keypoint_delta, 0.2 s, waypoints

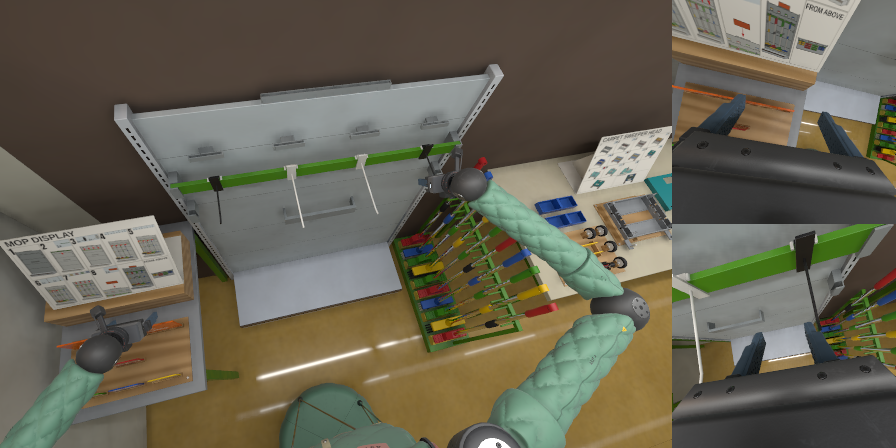R 391 899 578, -14 82 56, 97 0 24, 55. L -499 1064 147, -12 86 49, 97 0 24, 102. Base. Camera 1355, 8 91 41, 100 -9 0

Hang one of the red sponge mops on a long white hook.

R555506485501501499501501499 L500500500504500501496500499 B500500500
